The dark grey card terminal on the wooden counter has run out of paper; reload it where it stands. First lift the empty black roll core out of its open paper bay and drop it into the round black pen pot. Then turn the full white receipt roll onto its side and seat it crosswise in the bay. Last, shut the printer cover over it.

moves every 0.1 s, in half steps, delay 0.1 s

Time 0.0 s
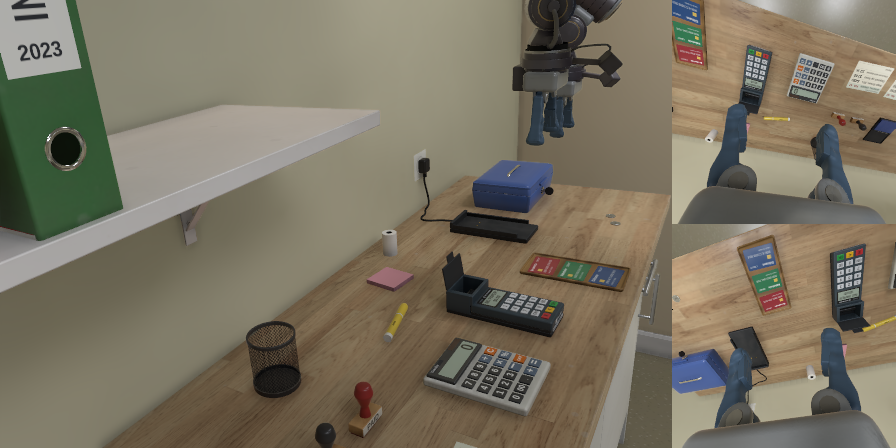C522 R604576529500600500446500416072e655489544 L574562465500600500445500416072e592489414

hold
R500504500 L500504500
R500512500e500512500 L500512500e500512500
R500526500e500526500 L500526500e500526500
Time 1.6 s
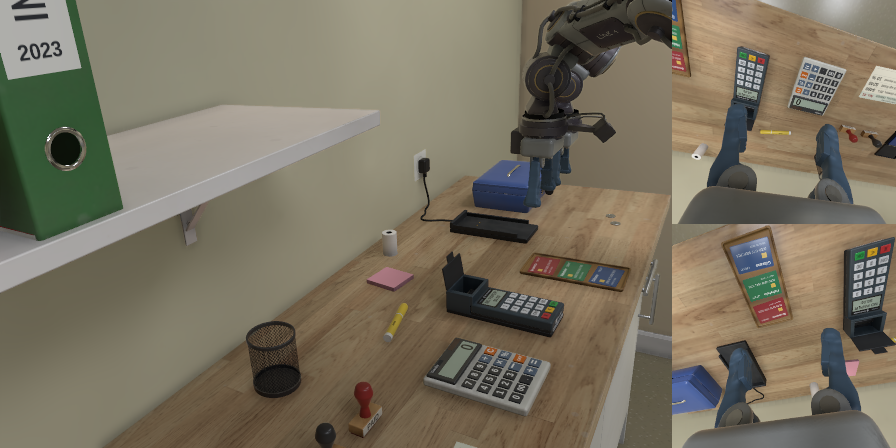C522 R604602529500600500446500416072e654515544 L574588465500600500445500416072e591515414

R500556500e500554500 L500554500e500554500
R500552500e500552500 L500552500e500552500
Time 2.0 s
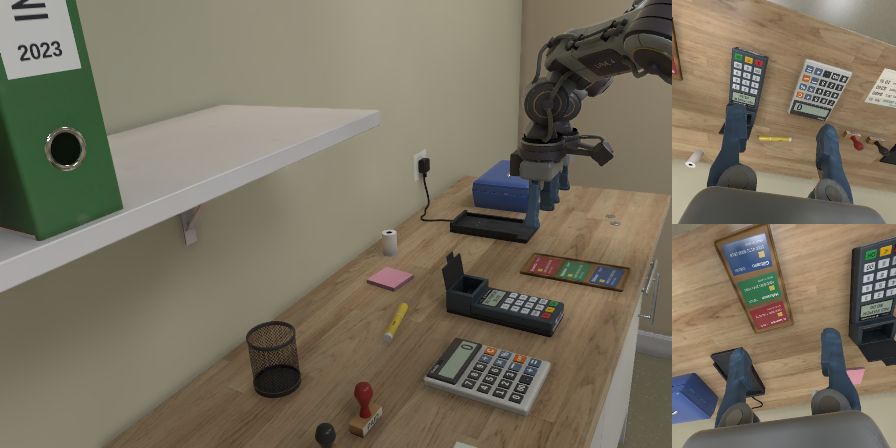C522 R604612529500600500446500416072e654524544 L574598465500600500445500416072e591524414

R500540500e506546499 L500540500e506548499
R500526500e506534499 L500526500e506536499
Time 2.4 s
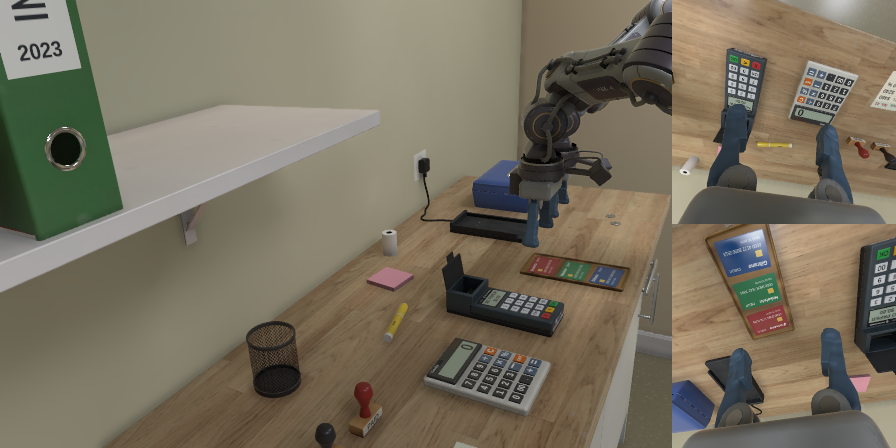C522 R604617529500600500446500416072e655530544 L574603465500600500445500416072e592531413

R500502500
hold
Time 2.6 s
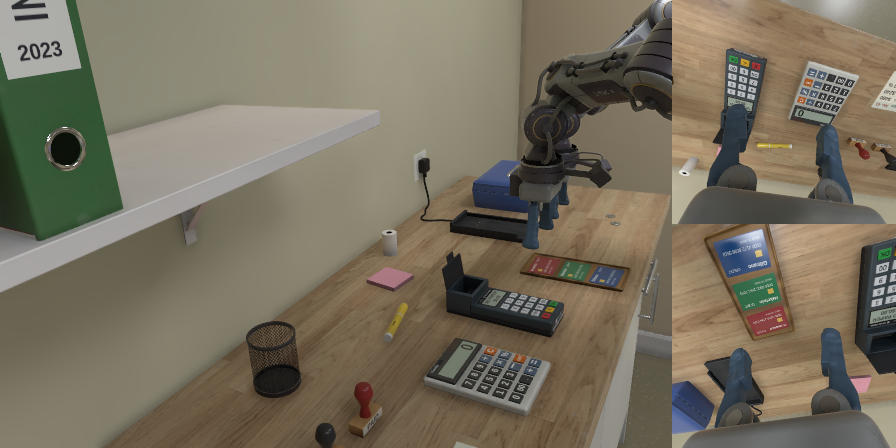C522 R604618529500600500446500416072e655530544 L574603465500600500445500416072e592531414

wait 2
R495504495497502504460 L497504506500488500484
R487506490495506507460 L494508513500472500500
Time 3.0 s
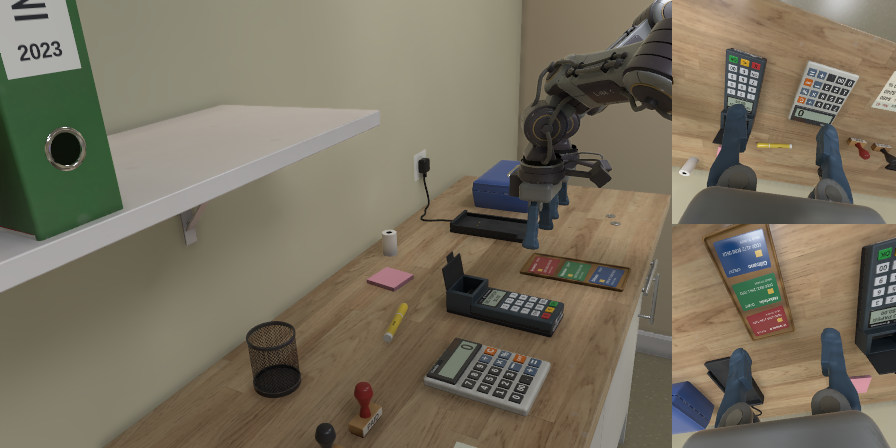C522 R604618529500600500445500416072e655530544 L574603465500600500447500415071e592531414

R479510481490510513460 L488516526500448500500
R469512475485514516460 L482522536500426500500
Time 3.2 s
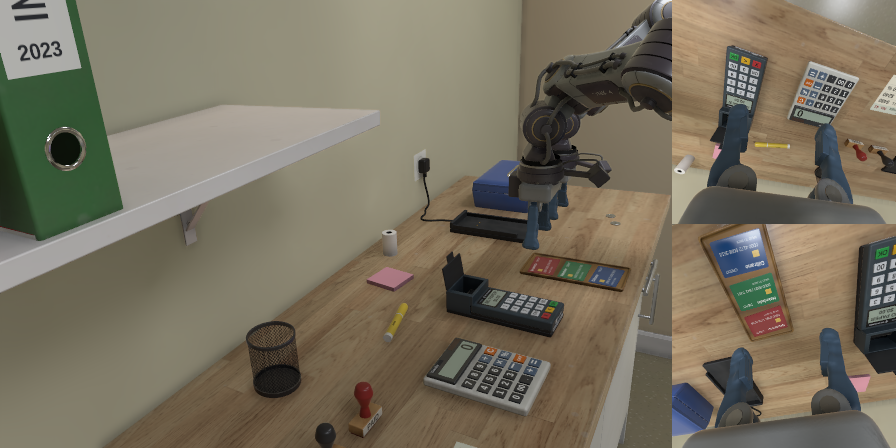C522 R603618527497600498443496418058e654531545 L573604467500600500457500410058e591531416

R462516468483518520460 L477526543500410500500
R459516465480520523460 L475526547500400500500
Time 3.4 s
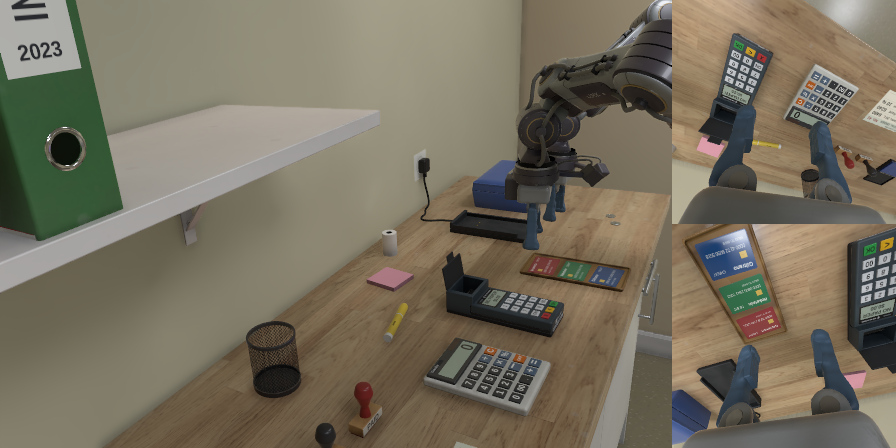C522 R600620525491599493440489421041e654533547 L571606471500600500481500402056e589532420

R457516463478522525460 L474528551500396500500
R457516463478522525500 L474528551502394500500
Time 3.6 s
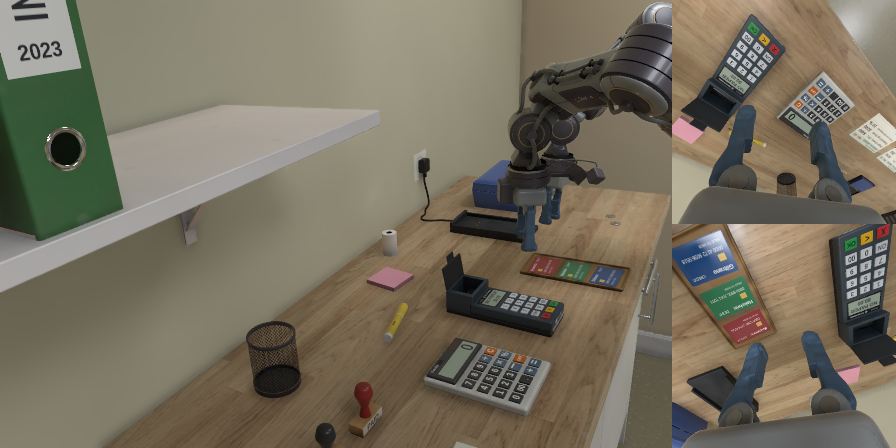C522 R596621522484598488436481425023e653535549 L569609475500600499511499401056e587534424

R455516463478522525500 L476530553502394502500
R455516463480522527500 L474530551502392502500
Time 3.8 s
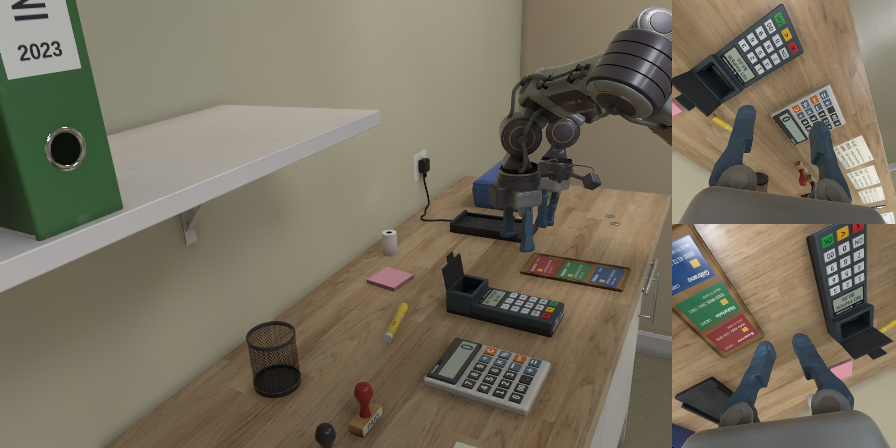C522 R592622519476596484433472431005e652538551 L567611479500600500541500409056e585536429

R457518465480522527500 L474530551500392502500
R457518463480522527500 L474530551500392500500
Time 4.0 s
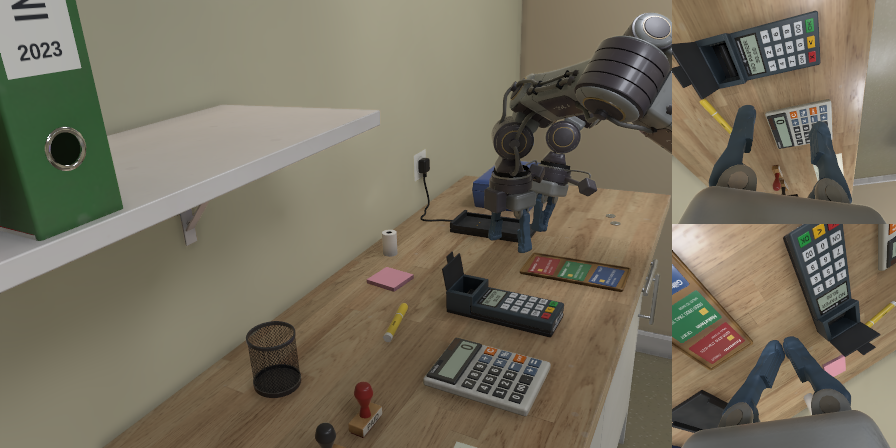C522 R589623517470593481432465436000e651540552 L565613482500600500561500421056e583538433

R457516463478522525500 L476528551502394500500
R455516463478522525500 L474528551502394502500e482542552
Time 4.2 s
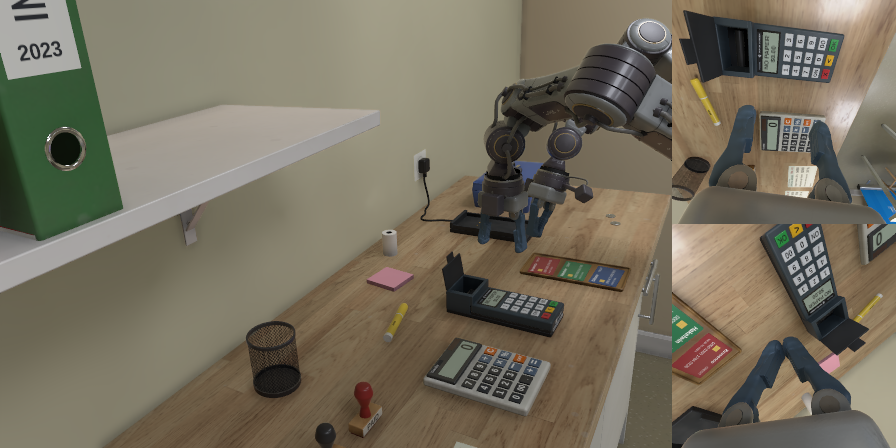C522 R586625514462590478431456442000e649543553 L563615487500600499582499443056e582541438

R455514465478522525500 L474528551502394502500e488538553
R457516465480522525500 L474530551500394500500e495532558
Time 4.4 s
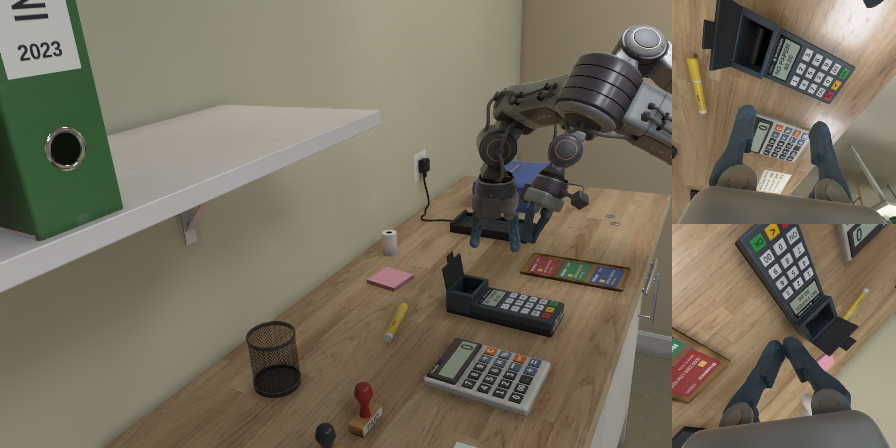C522 R581627510452584475431446451000e648546553 L561618492500600500598500478056e581544443

R457514465480520527500 L476528551500396500500
R457516465480520527500 L476528549500400500500
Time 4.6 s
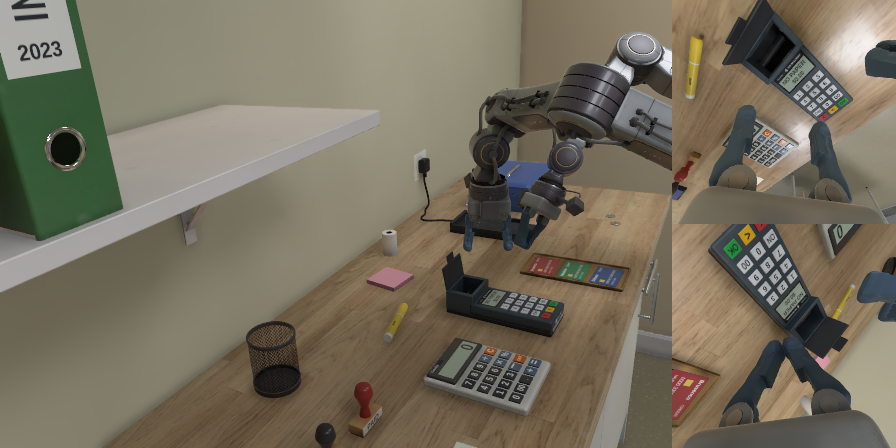C522 R577628507445579473432439459000e646549553 L559621496501600500600499508056e581547448

R458514467480520525500 L477526545500406502500
R460514468480520523500 L478524541502414502500e509528550
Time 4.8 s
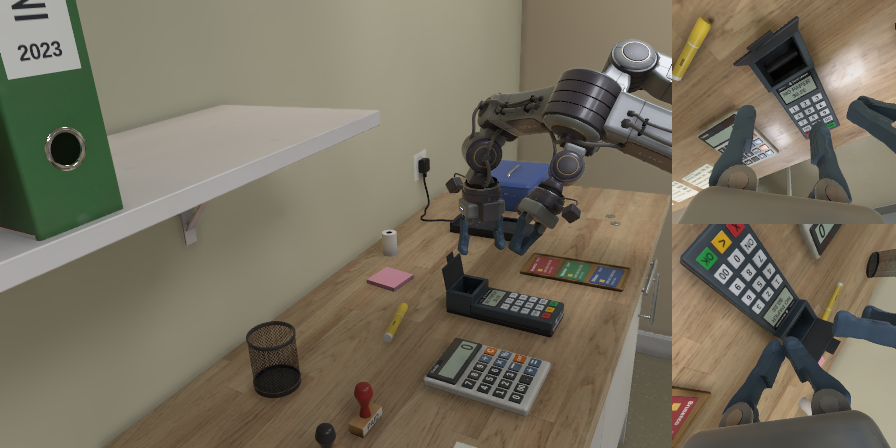C522 R575629505439574473434433464000e644553553 L557622499501600500596499530056e581550453

R470512473485516520500 L483518534502430502500
R477508480490512515500 L488514525502448502500
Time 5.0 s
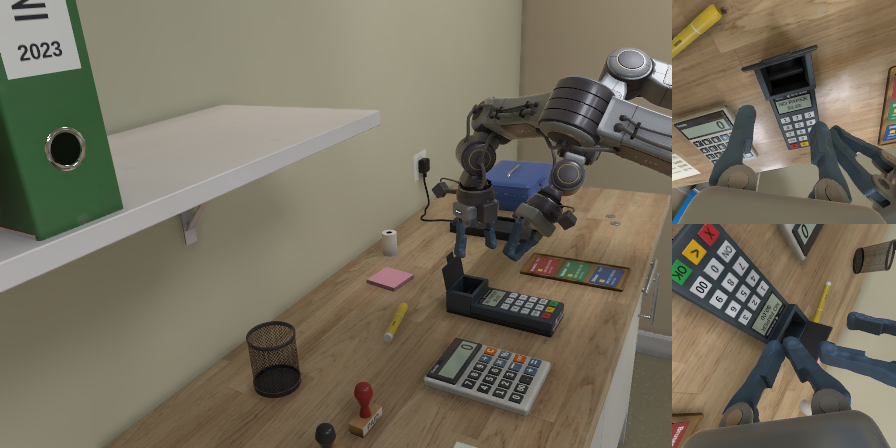C522 R571630502433569472437428472000e642557552 L556625503500600500585500552056e582552457

L492506515500470502500
R495502495497504504500 L495504505500486500500
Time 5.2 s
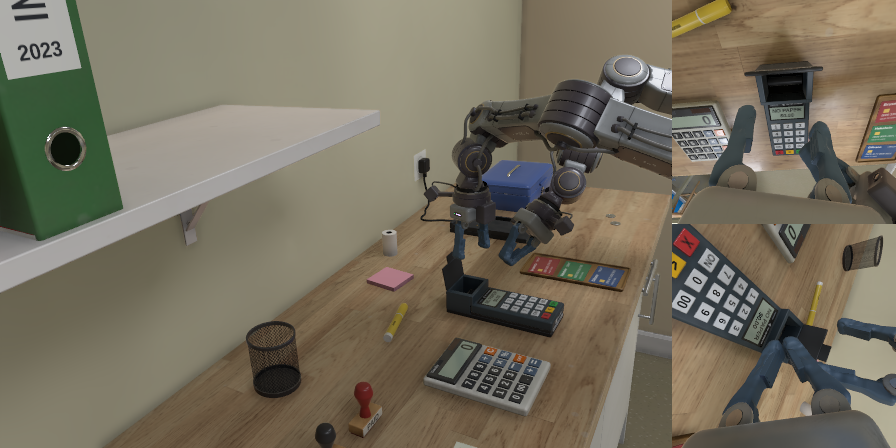C522 R569631501430566473439424476000e641559552 L555626505500600500577500564056e583553459

R498502500498502502500
hold
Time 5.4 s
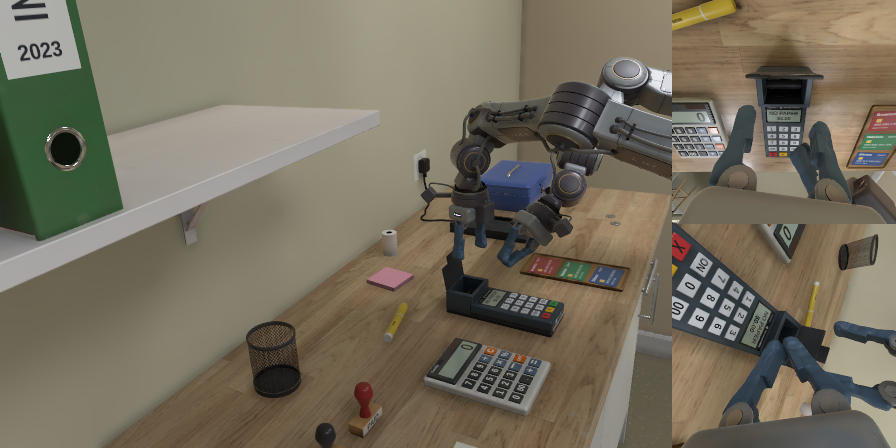C522 R569631500429565473440424477000e641559552 L554626505500600500575500567056e583553459

hold
hold
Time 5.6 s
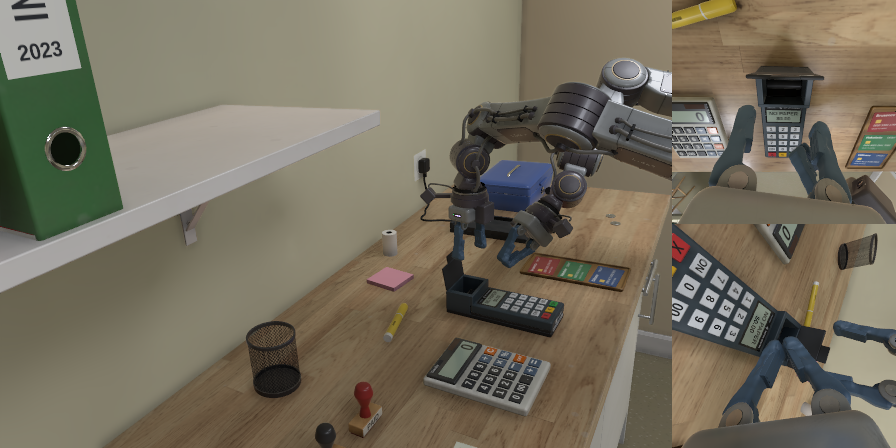C522 R569631501428564473440423478000e641559552 L554626505500600500575500567056e583553459

R498504500 L497510504500500500466
R496508497 L493522505
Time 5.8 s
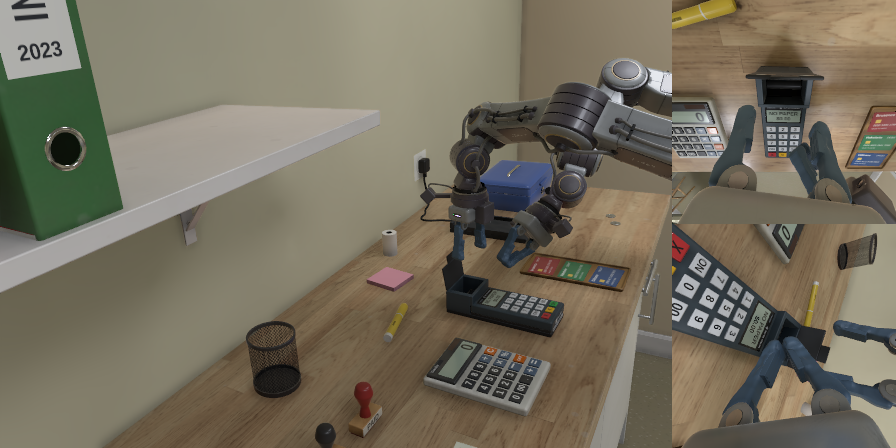C522 R569631501428564473440423478000e641559552 L554626505500600500575500567056e583554459

R492514497 L486530510
R492516497 L480530513
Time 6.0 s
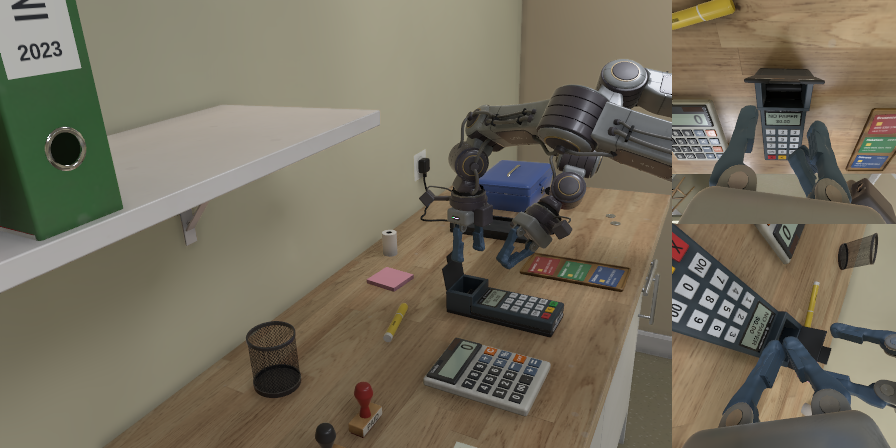C522 R568632500428564473440423478000e641560551 L553629506500600500575500567040e583555461

R492518497 L473526516
R492518497 L473518518
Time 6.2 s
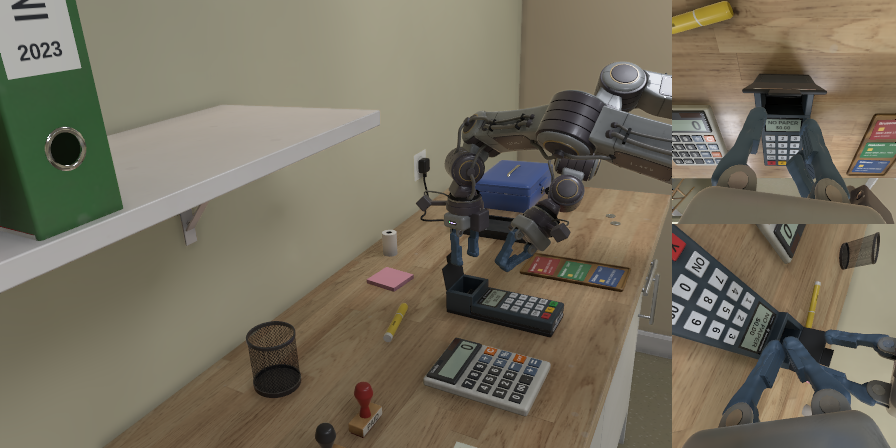C522 R568634500428564473440423478000e640561551 L551631507501600500575500567027e584558463

R490518497 L480514515
R490518497 L489516508
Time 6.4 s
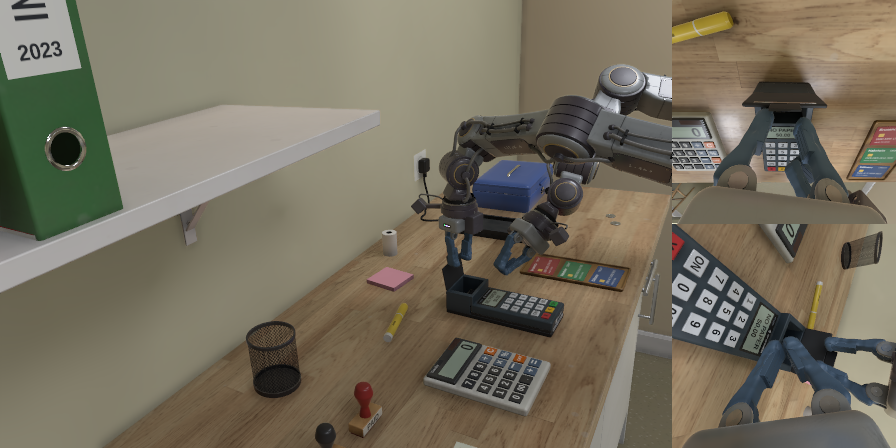C522 R567635500428564473440423478000e640563550 L549632509501600500575500567022e585560467

R492518497 L502524498
R494518497 L516532488
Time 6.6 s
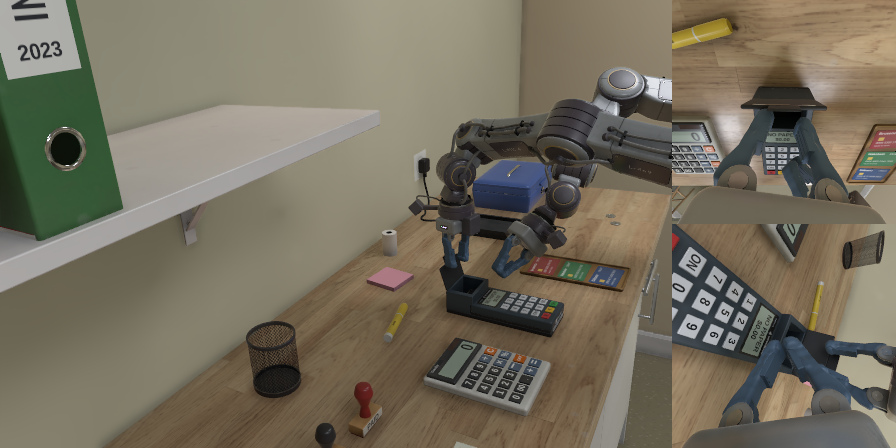C522 R566637499428564473440423478000e639564550 L549635509500600500575500567022e585562467

R492518497 L523536483
R492518497 L525536484
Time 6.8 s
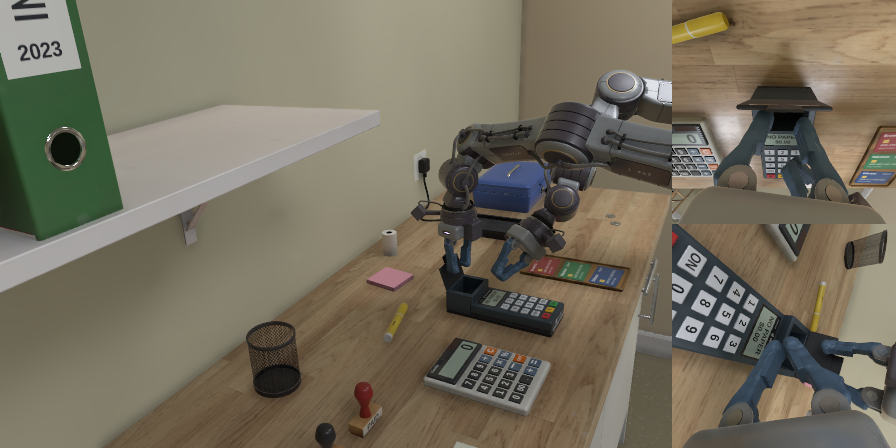C522 R566638499428564473440423478000e639565549 L551637508500600500575500567022e583562464

R492518497 L518534489
R492518497 L513534492
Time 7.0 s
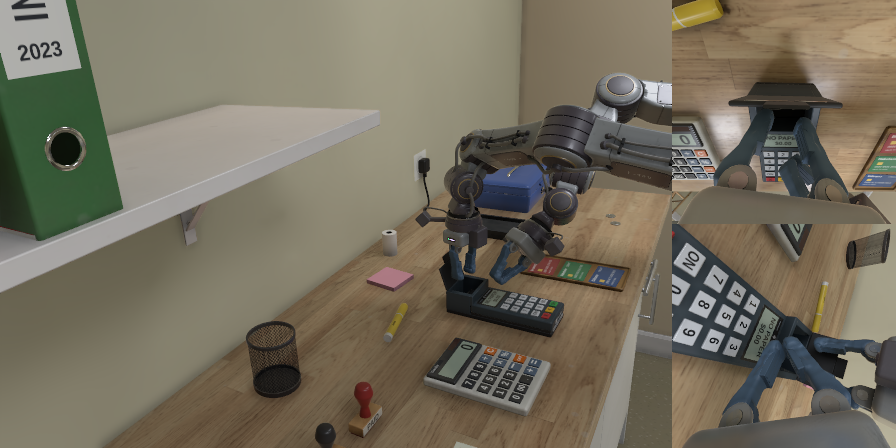C522 R565640499428564473440423478000e638566548 L553640506500600500575500567022e582563462

R492518497 L507532497
R492518497 L502530498500502500504
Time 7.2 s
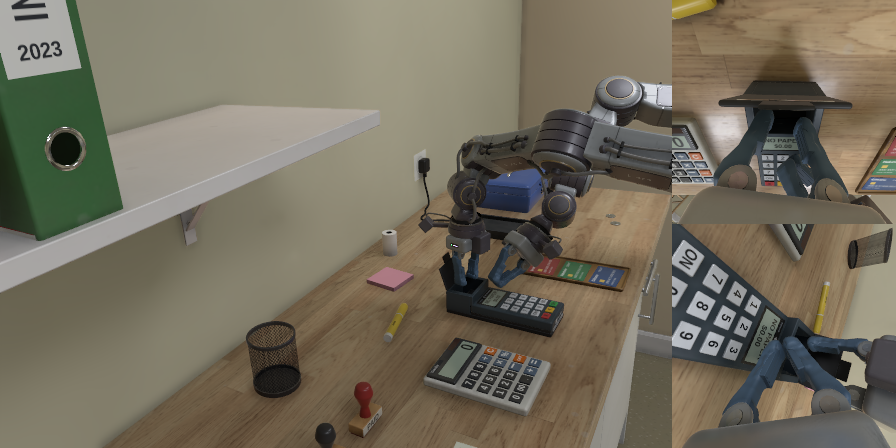C522 R564642499428564473440423478000e638568548 L553643506500600500575500567022e581564461

R494518497 L500528500500508500500
R492518499 L500526500500516500500
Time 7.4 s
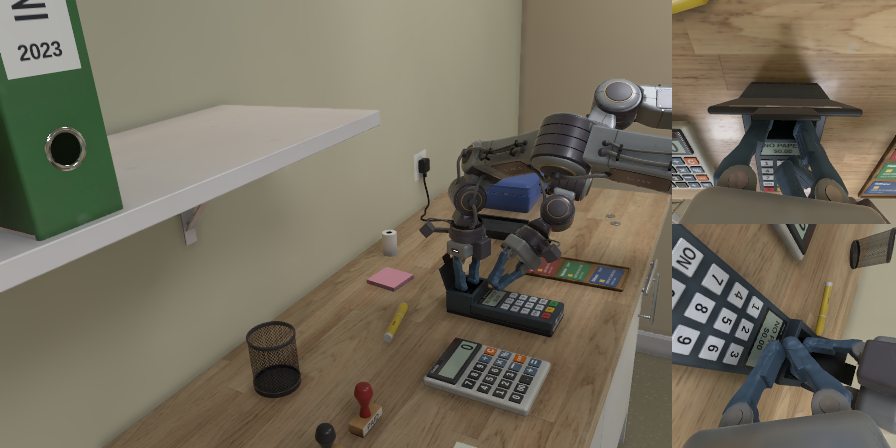C522 R564643498428564473440423478000e637569547 L553645506500600500575500566024e581565462

R494516497 L500522500500522500500
R494514497 L500518500500522500500
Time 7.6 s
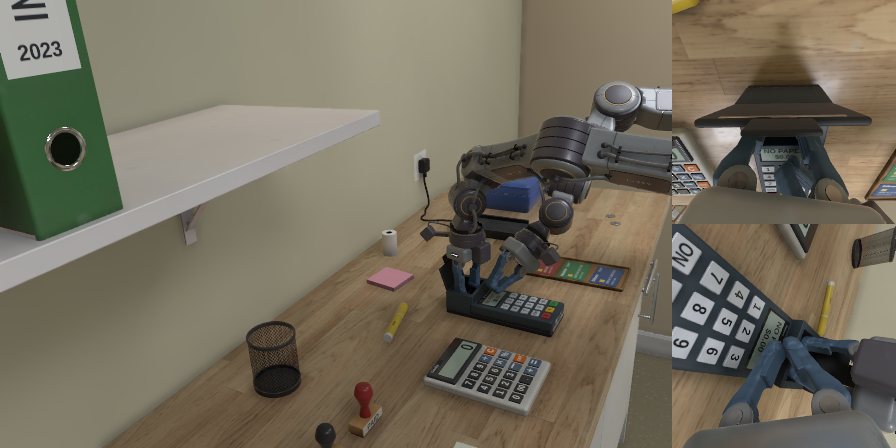C522 R563644498429564473440424478000e637570546 L553647506500600500579500561026e581566462

R496514497 L500514500500518500500
R498516500 L502514500500514500500
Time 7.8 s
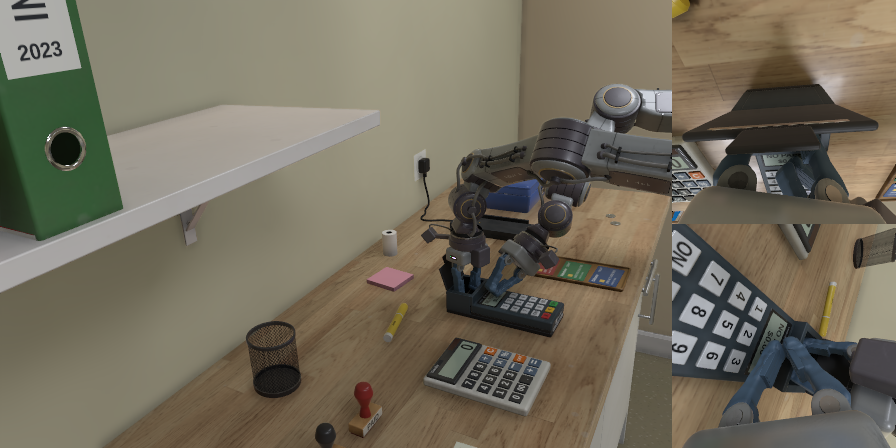C522 R563646498428564473440423478000e637571546 L553649506500600500583500555026e581567462

R500516500 L502512498500510500500
R500514502 L502512498
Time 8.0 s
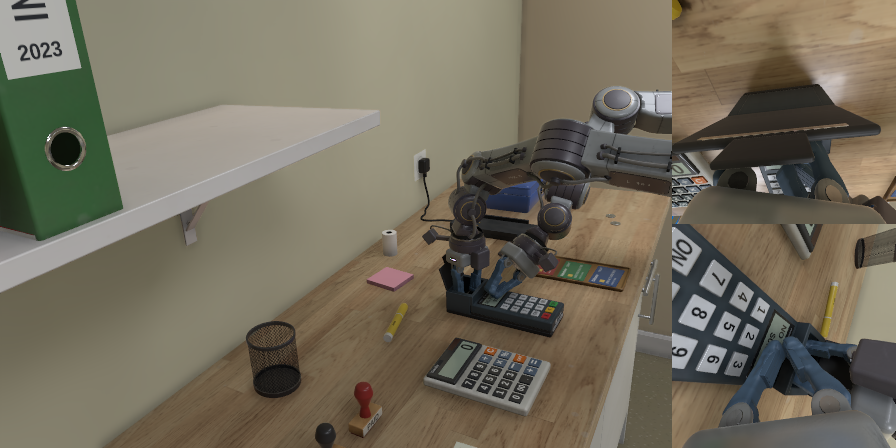C522 R563646498428564473440423478000e636572546 L553649506500600500585500553026e581567463

R502516502
L502510498500500500500
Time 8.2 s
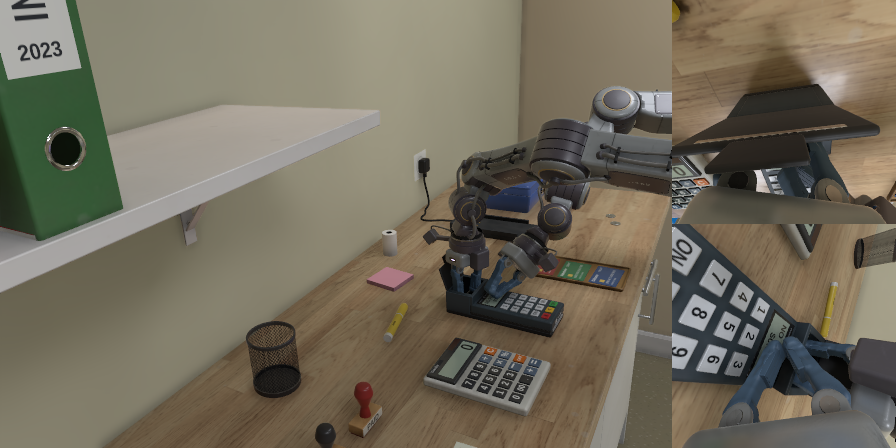C522 R563646498428564473440423478000e637572546 L553649506500600500585500553026e581567462

hold
hold
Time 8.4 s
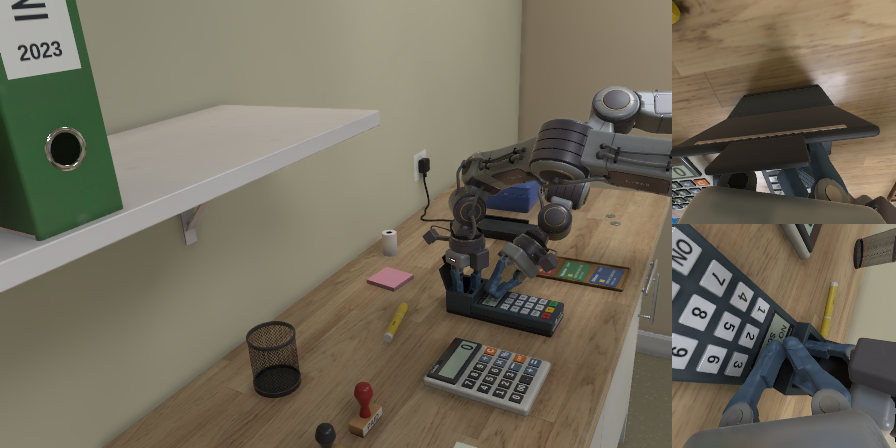C522 R563646498428564472440423478000e637572546 L553649506500600500585500553026e581567462

hold
L505510497500498500500
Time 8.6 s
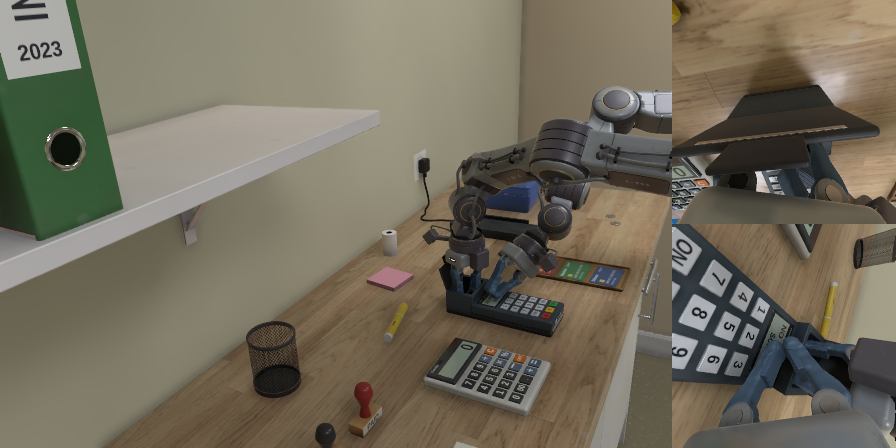C522 R563646498428564472440423478000e637572546 L553649506500600500585500553026e581567462

L505512497500484500500
L505512497498470500500
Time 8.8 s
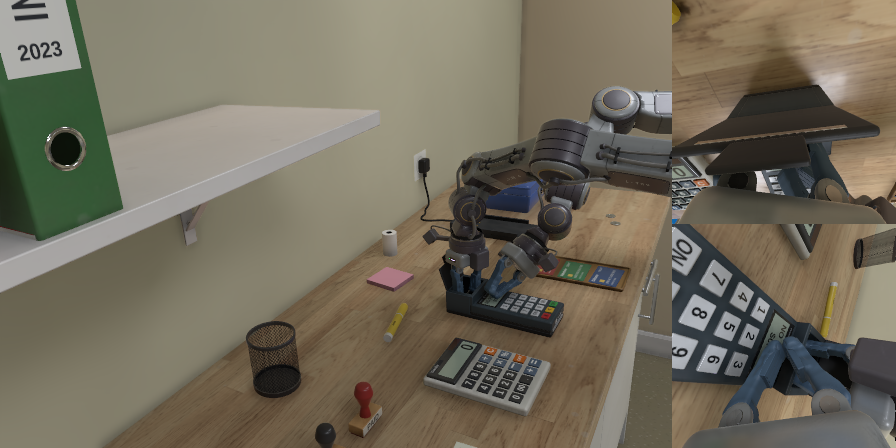C522 R563646498428564472440423478000e637572546 L553649506499600500583500556026e581567462

L505512497498458500500
L505510497498454502500
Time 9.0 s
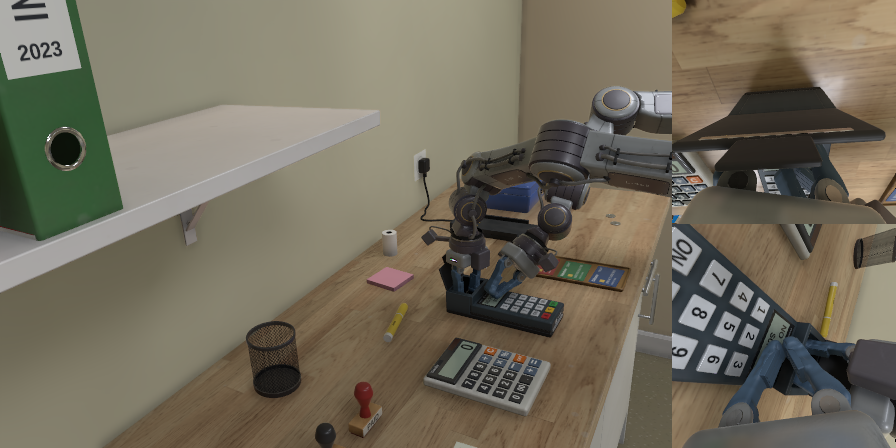C522 R563646498428564472440423478000e637572546 L553649506499600500576501565026e581568462

L507512497498454502500
L507512495498454500500
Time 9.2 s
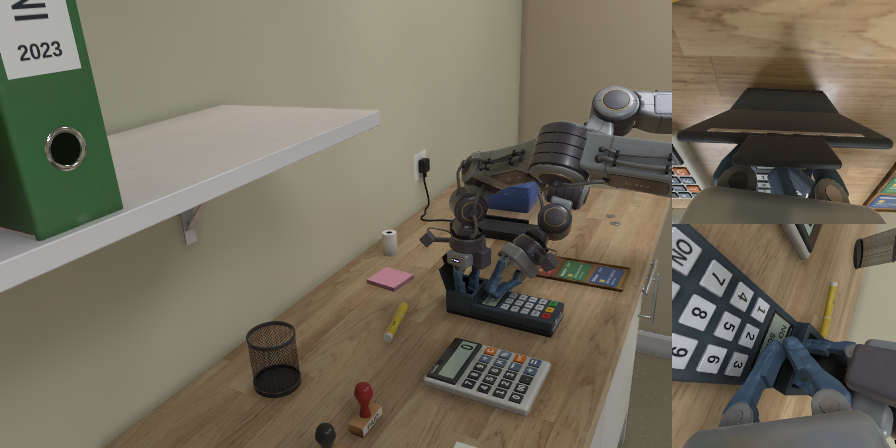C522 R563646498428564472440423478000e637572546 L553649506498600499567502574026e581568462

L507512495500452500500
L507512495500452498500
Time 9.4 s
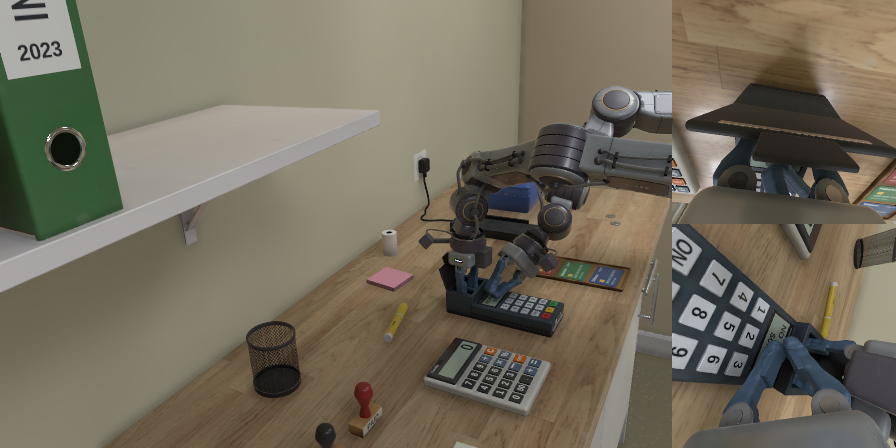C522 R563646498428564472440423478000e637572546 L553649506498600499556502583026e581569462

L507512495500452498500
L509512495500456498500
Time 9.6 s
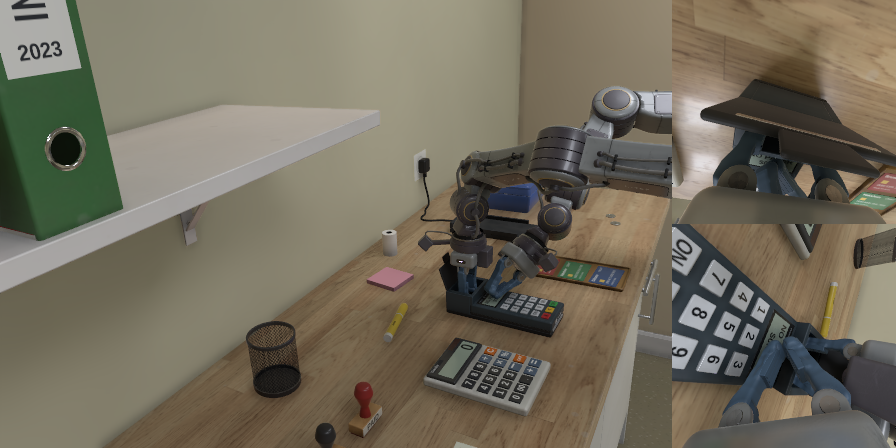C522 R563646498428564472440423478000e637572546 L553649506499600499545502589026e580570462

L509512495500468498500
hold
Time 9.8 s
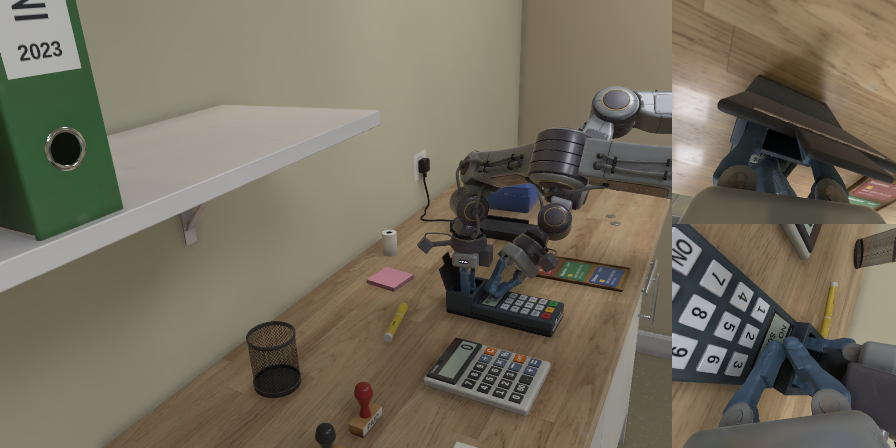C522 R563646498428564472440423478000e637572546 L554649506499600498537502593025e580570462

hold
L503512496500496500500
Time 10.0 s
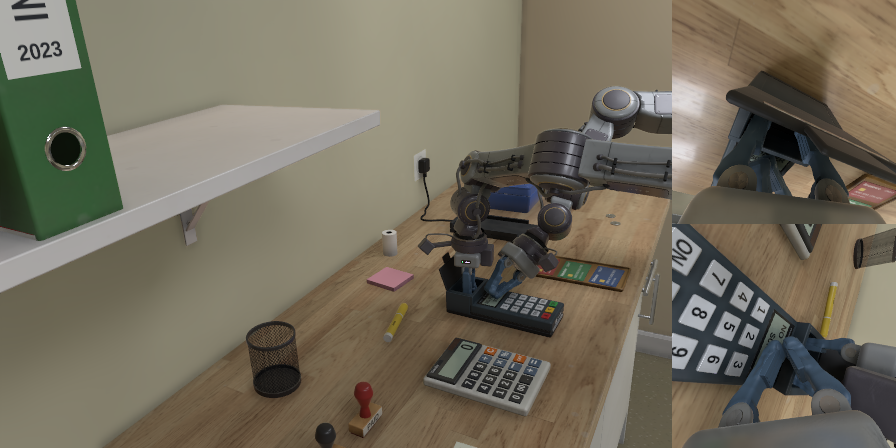C522 R563646498428564472440423478000e637572546 L554649506499600499536502593025e580570462

hold
hold
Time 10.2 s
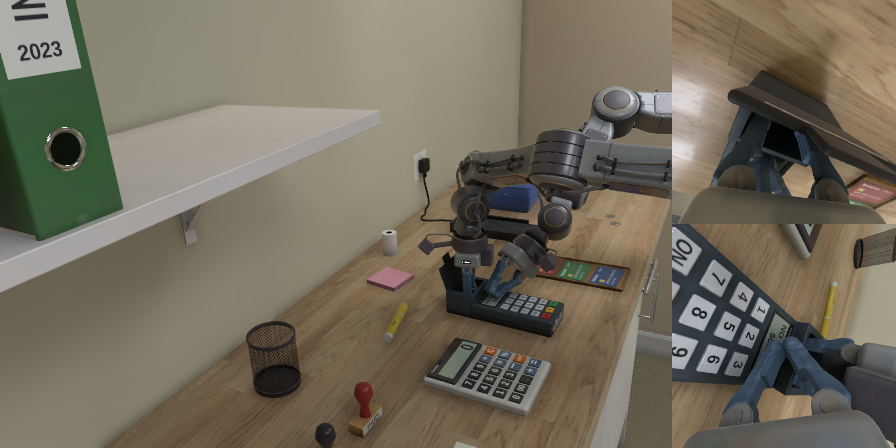C522 R563646498428564472440423478000e637572546 L554649506499600499535502594025e580570462

hold
L500496498502498498500
L500490498503504496500
